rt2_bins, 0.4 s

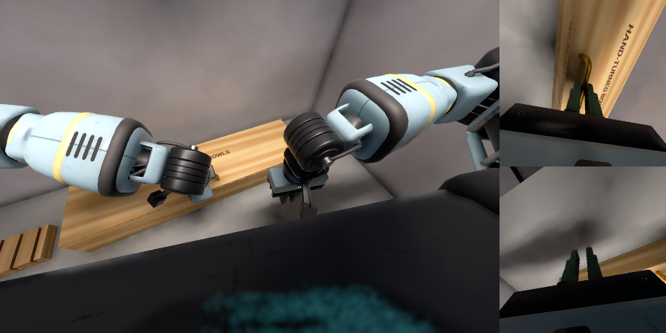R 301 -146 150, -1 0 -100, 0 100 0, 15. L 410 79 131, 46 10 -88, 87 18 47, 10. Base. Head -12 55. Camera 146 -14 551, 56 -11 -82, -20 -98 0

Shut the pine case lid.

0 128 128 128 128 128 128 221 128 129 130 128 127 127 200 128 128 128 128 128
